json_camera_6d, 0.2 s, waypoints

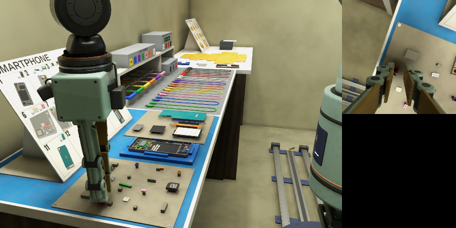R -141 145 593, 2 93 36, 4 -36 93, 22. Camera 1181, -1 -94 -35
{"arm": {"position": [-0.141, 0.145, 0.593], "rotation": [-0.999, 0.000, 0.043, 0.040, -0.357, 0.933], "gripper": 0.022}}

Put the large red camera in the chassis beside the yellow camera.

{"arm": {"position": [-0.143, 0.156, 0.590], "rotation": [-0.999, -0.007, 0.041, 0.041, -0.342, 0.939], "gripper": 0.022}}
